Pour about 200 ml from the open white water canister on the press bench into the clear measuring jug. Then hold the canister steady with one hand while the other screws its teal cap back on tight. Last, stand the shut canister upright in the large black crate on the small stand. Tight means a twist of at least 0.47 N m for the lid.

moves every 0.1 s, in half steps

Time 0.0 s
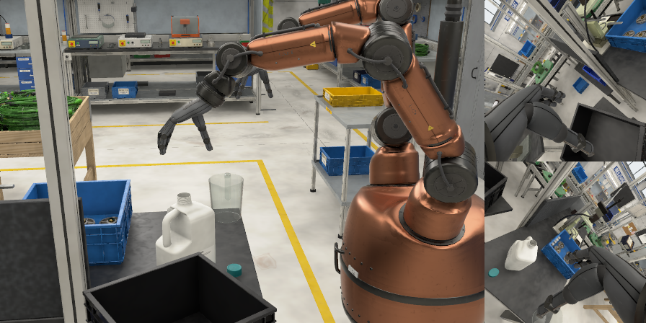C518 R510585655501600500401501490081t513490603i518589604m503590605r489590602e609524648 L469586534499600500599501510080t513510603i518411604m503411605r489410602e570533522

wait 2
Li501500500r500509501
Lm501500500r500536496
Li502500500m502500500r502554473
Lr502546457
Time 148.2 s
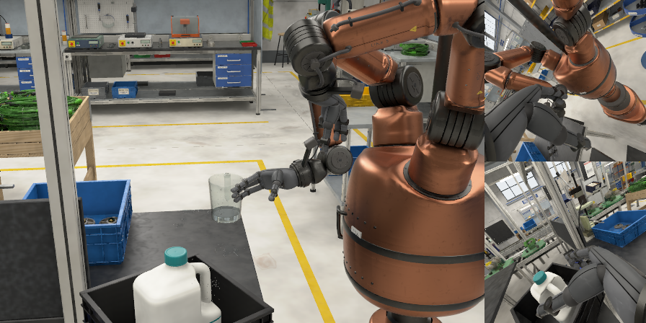C518 R506613530445528422420509560081t513490603i518589604m504590605r489591602e547532581 L541571496501600500452501412074t513504604i520417605m505417605r492466555e599511482

hold
hold
hold
hold
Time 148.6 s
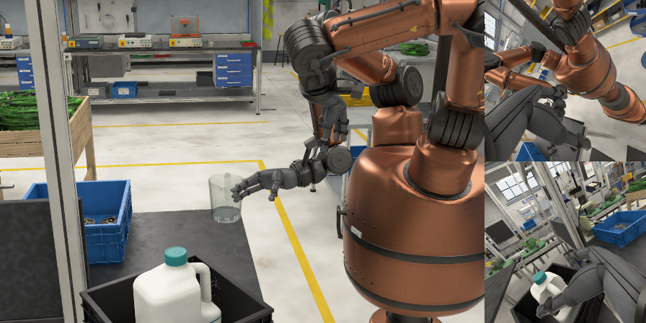C518 R506613530445528422420509560081t513490603i518589604m504590605r489591602e547532581 L541571496501600500452501412074t513504604i520417605m505417605r492466555e599511482

hold
hold
hold
hold
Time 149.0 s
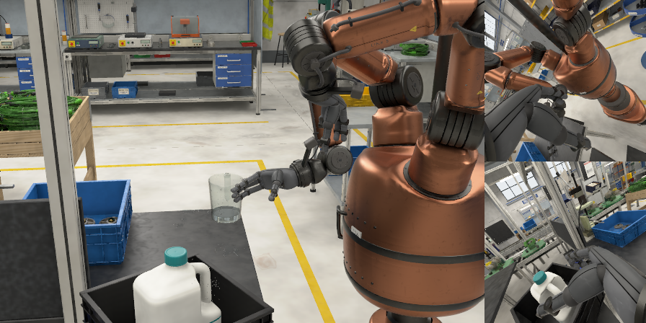C518 R506613530445528422420509560081t513490603i518589604m504590605r489591602e547532581 L541571496501600500452501412074t513504604i520417605m505417605r492466555e599511482

hold
hold
hold
hold
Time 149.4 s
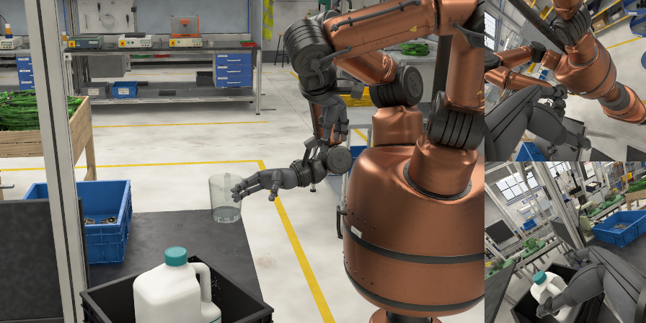C518 R506613530445528422420509560081t513490603i518589604m504590605r489591602e547532581 L541571496501600500452501412074t513504604i520417605m505417605r492466555e599511482

hold
hold
hold
hold
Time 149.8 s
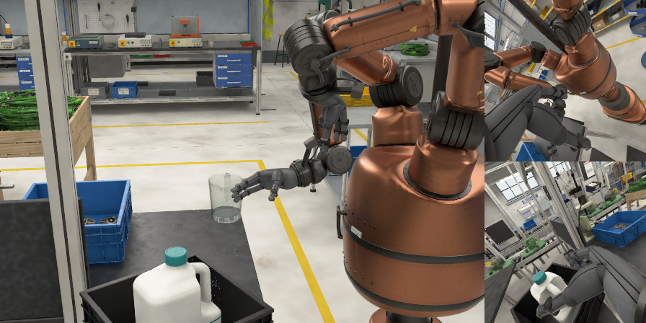C518 R506613530445528422420509560081t513490603i518589604m504590605r489591602e547532581 L541571496501600500452501412074t513504604i520417605m505417605r492466555e599511482

hold
hold
hold
hold
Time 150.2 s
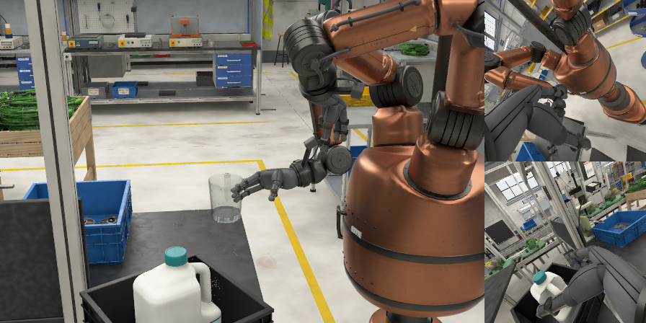C518 R506613530445528422420509560081t513490603i518589604m504590605r489591602e547532581 L541571496501600500452501412074t513504604i520417605m505417605r492466555e599511482

hold
hold
hold
hold
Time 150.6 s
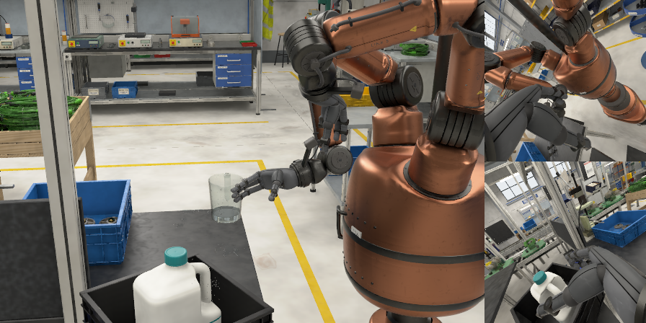C518 R506613530445528422420509560081t513490603i518589604m504590605r489591602e547532581 L541571496501600500452501412074t513504604i520417605m505417605r492466555e599511482

hold
hold
hold
hold
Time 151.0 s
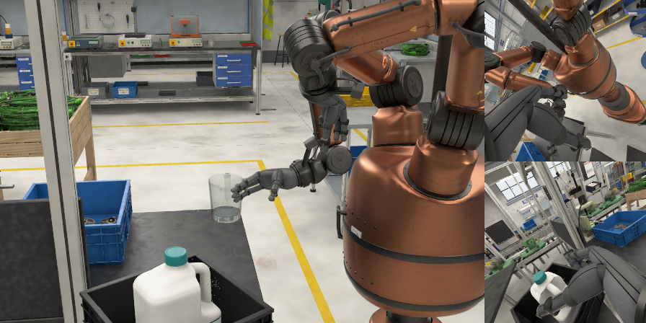C518 R506613530445528422420509560081t513490603i518589604m504590605r489591602e547532581 L541571496501600500452501412074t513504604i520417605m505417605r492466555e599511482

hold
hold
hold
hold
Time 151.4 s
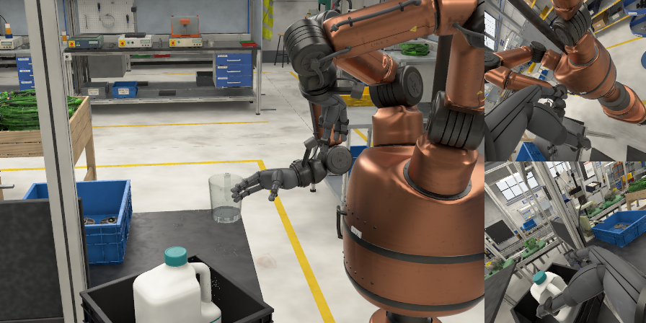C518 R506613530445528422420509560081t513490603i518589604m504590605r489591602e547532581 L541571496501600500452501412074t513504604i520417605m505417605r492466555e599511482

hold
hold
hold
hold
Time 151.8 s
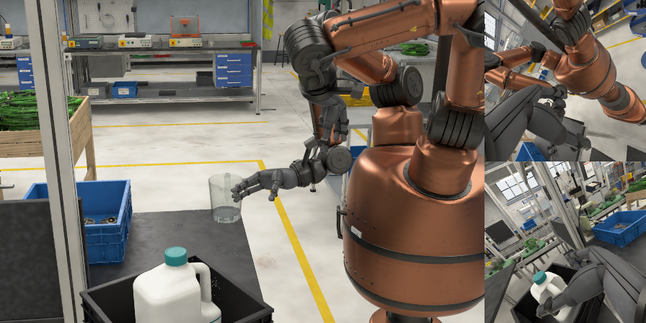C518 R506613530445528422420509560081t513490603i518589604m504590605r489591602e547532581 L541571496501600500452501412074t513504604i520417605m505417605r492466555e599511482

hold
hold
hold
hold
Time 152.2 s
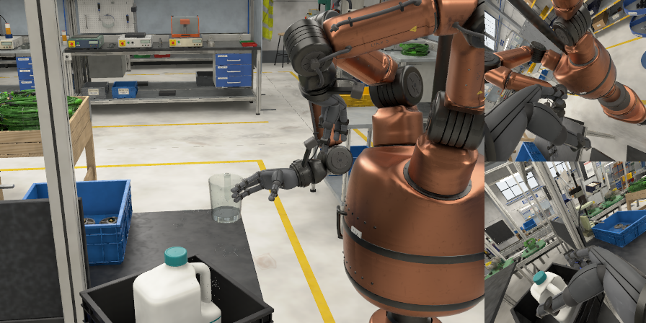C518 R506613530445528422420509560081t513490603i518589604m504590605r489591602e547532581 L541571496501600500452501412074t513504604i520417605m505417605r492466555e599511482

hold
hold
hold
hold
